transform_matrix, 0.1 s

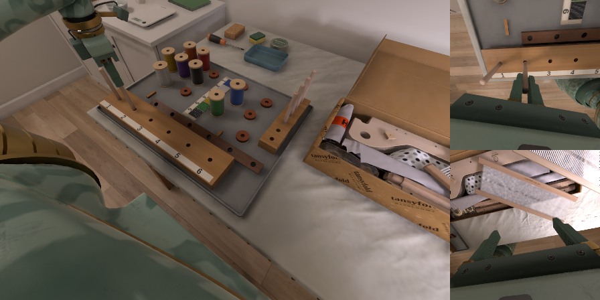R 537 -430 323, 0 0 -100, 0 -100 0, 110. L 363 536 154, -1 1 -100, -28 -96 -1, 11. Base. Head 36 57. Camera 195 42 463, 44 32 -84, 59 -80 0
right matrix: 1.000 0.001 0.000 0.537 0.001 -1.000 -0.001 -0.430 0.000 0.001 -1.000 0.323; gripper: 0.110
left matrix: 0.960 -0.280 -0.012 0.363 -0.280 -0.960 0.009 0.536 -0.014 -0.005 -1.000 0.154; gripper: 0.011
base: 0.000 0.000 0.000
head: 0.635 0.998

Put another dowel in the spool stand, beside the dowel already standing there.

left matrix: 0.960 -0.281 -0.011 0.362 -0.281 -0.960 0.009 0.535 -0.013 -0.005 -1.000 0.146; gripper: 0.000
